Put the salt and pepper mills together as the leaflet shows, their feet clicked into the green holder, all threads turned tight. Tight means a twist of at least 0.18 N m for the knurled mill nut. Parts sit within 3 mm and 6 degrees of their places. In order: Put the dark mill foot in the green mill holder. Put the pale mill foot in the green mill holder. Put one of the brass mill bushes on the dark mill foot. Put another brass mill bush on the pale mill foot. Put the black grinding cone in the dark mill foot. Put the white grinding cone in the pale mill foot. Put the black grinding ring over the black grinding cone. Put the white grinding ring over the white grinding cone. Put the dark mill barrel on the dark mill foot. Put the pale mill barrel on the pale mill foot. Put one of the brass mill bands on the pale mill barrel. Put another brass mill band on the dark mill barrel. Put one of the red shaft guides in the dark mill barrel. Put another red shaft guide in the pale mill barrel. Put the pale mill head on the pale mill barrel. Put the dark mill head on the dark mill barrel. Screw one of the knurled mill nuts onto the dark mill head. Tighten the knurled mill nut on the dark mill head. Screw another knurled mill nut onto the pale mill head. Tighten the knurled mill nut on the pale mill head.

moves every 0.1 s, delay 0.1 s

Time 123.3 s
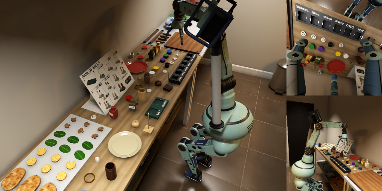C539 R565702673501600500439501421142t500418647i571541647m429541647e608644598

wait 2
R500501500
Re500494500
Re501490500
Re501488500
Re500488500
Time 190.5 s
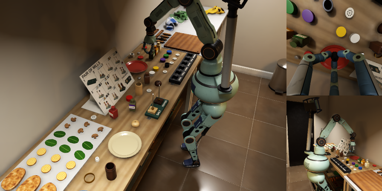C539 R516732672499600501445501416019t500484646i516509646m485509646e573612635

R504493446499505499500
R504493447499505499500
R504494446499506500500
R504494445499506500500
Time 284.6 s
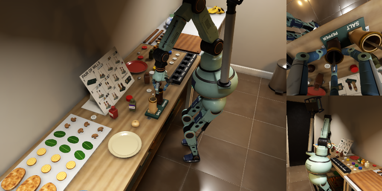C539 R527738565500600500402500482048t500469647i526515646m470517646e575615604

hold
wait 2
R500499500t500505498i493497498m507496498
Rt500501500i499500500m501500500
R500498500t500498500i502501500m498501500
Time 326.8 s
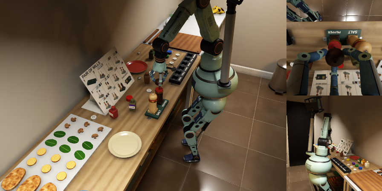C539 R527723566500600500417500444046t500471646i527516646m472516646e582610610

R500505500
R500505500
R500505500
hold
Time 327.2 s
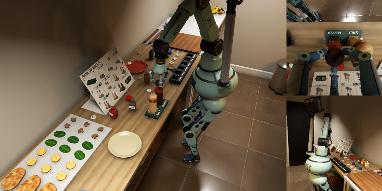C539 R527725566500600500417500444046t500471646i528516646m472516646e581610609

hold
R500500500
hold
R500502500
R500510500
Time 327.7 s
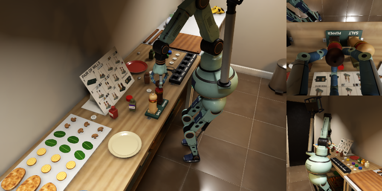C539 R527726566500600500417500444046t500471646i528516646m472516646e580610609

R500518500
R500517500m513493496
R499512500
R500507501
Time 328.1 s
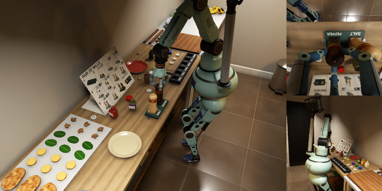C539 R527733566500600500417500444046t500471646i528516646m473516646e577612607

R500503500
R500501500
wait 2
Rt500508497i489494496m510495497
R500499500t500503499i496498499m503498499
R500498500t500499500i501501500m499500500
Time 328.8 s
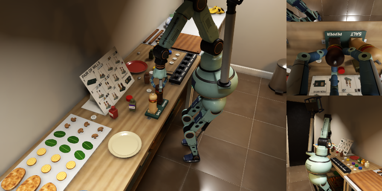C539 R527734566500600500417500444046t500471646i528516646m473516646e577613607

R499495500t500497500i503502500m497501500
R497485502t500495500i504502500m496502500
R493475507t500489500i508504500m492505500
R489474522500498500500t500491500i505503500m495503500
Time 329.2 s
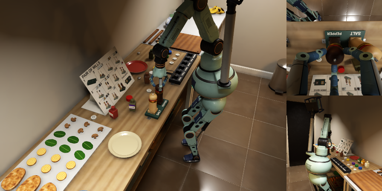C539 R526729567500600500417500444054t500467647i531518646m469518646e579611609

R486480536500495500500t500494500i503502500
R486491546501491500500
R488500551501489500500
R489505553501488500500
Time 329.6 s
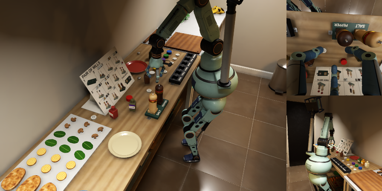C539 R521722584500600500423500436065t500459647i535520646m465520646e582608618

R490506552500488501500
R491506552500488501500
R491506553501488500500
R490506552501488500500
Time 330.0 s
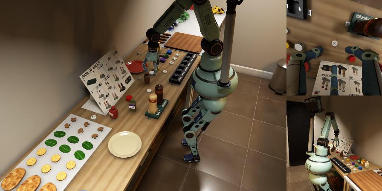C539 R516725607500600499436499423065t500459647i535520646m465520646e581608625

R490507552501488500500
R491507552501488500500
R490506554501488501500
R490506554501487501500
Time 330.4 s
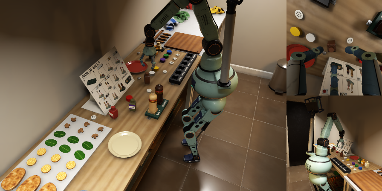C539 R512727630500600499451499413065t500459647i535520646m465520646e578609631

R490506552502488500500
R490506552502488500500
R490507552501488500500
R490506552501488501500
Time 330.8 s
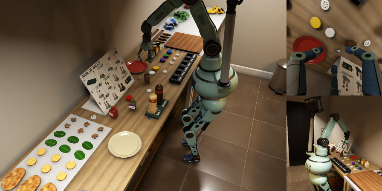C539 R507730653500600500469500405065t500459647i535520646m465520646e572613639

R490506553501488501500
R491506552501488500500
R490506552501488500500
R490506552501488500500
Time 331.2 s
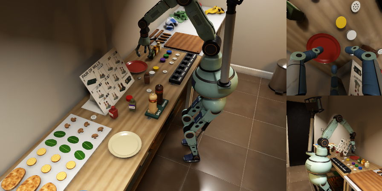C539 R503733676500600500487500401065t500459647i535520646m465520646e565619650

R491506551501488501500
R491506552501488501500
R491506553501488500500
R490507552501488500500
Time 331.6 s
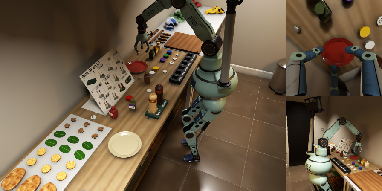C539 R499735699500600500505500400065t500459647i535520646m465520646e560628661

R490507552501488500500
R491506552501488500500
R491508551501488501500
R491517547500488501500
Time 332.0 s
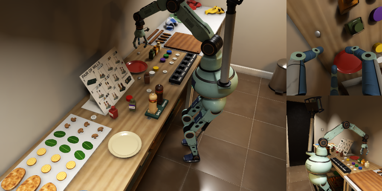C539 R494738723500600500524500403065t500459647i535520646m465520646e555641675

R493525541500488501500
R495528526501490501500
R497526511501493500500
R499515502501497500500
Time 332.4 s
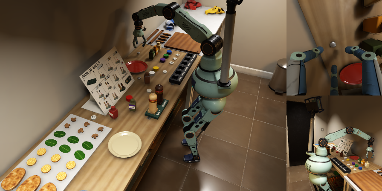C539 R492748737500600499539499408065t500459647i535520646m465520646e551656683

hold
hold
hold
hold
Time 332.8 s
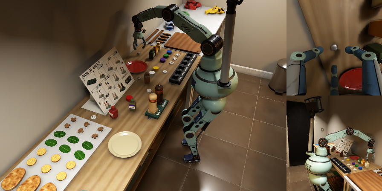C539 R492751737500600500541500409065t500459647i535520646m465520646e551656683

R501506501t500505500i496498500m504498500
R502514501
R501519501t500505500i496498500m504498500
R500521500t500505500i496498500m504498500
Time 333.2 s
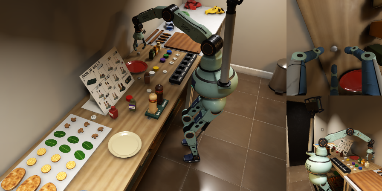C539 R492755738500600500541500409058t500463647i532519646m468519646e551659684

R500520500t500505500i496498500m504498500
R500517500t500505500i496497500m504498500
R500513500t500505500i496497500m503498500
R500509500t500505500i496498500m503498500
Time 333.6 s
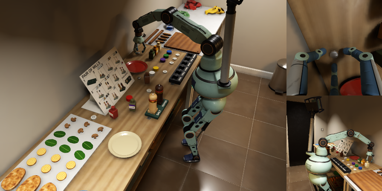C539 R492763738500600500541500409048t500469647i528516646m472516646e550663685

R500505500t500505500i496498500m503498500
Rt500505500i496498500m503498500
Rt500505500i496498500m503498500
Rt500505500i496498500m503498500
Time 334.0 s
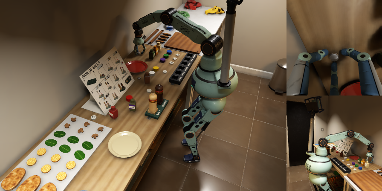C539 R492765738500600500541500409038t500475647i524514646m475514646e549664685

Rt500505500i496498500m503498500
Rt500505500i496498500m499501500
Rt500505500i496497500
Rt500505500i496497500
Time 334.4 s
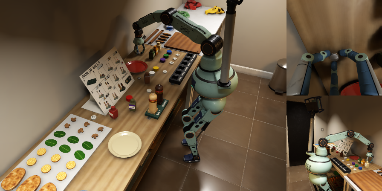C539 R492765738500600500541500409029t500481647i520512646m477513646e549664685

Rt500505500i496497500
Rt500505500i496498500
Rt500505500i496498500
Rt500505500i495497500m499500500
